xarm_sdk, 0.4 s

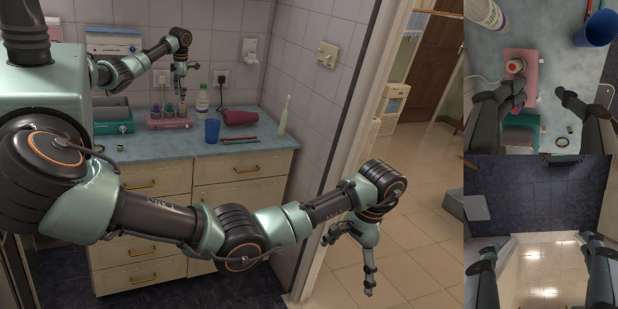R 656 -237 89, 0 0 -100, 0 100 0, 126, tips 0 -75 146, 12 74 147, -12 74 147. L 467 679 177, 5 4 -100, 0 -100 -4, 45, tips 0 31 145, 12 -31 147, -12 -31 146. Camera 159 -607 648, 36 79 -49, 93 -35 11
right.set_servo_cartesian([656.2, -237.0, 89.0, -179.9, -0.1, -180.0])
right.set_gripper_position(850)
right.move_thumb(0.0, -74.9, 145.6)
right.move_index(11.5, 73.6, 146.7)
right.move_middle(-11.5, 73.6, 146.7)
left.set_servo_cartesian([466.5, 679.4, 177.0, -177.9, -2.9, -0.1])
left.set_gripper_position(303)
left.move_thumb(0.0, 31.4, 145.1)
left.move_index(11.5, -30.7, 146.7)
left.move_middle(-11.5, -30.6, 146.3)

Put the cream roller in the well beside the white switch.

finish()
